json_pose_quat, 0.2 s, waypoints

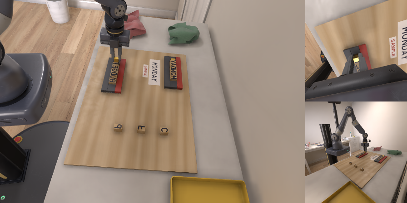R 423 197 57, 0 0 -100, 98 -18 0, 17. Camera 414 -495 647, 17 59 -79, 98 -15 10
{"arm": {"position": [0.423, 0.197, 0.057], "rotation": [0.001, 0.768, 0.641, 0.000], "gripper": 0.017}}

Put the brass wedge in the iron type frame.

{"arm": {"position": [0.423, 0.197, 0.051], "rotation": [-0.002, 0.771, 0.636, 0.002], "gripper": 0.010}}
